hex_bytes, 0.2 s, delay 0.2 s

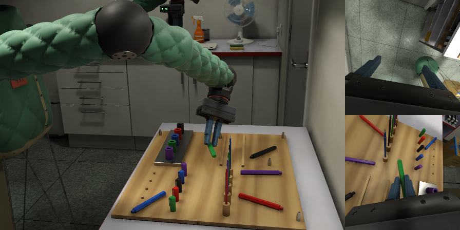R 96 465 1058, -23 78 -58, -90 -40 -18, 13. L 18 236 1812, 0 100 0, -18 0 -98, 110. Base. Camera 555, -1 34 94, 100 4 0

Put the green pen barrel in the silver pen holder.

6D38DE7347966813C0FFF804803800800800800000800800800
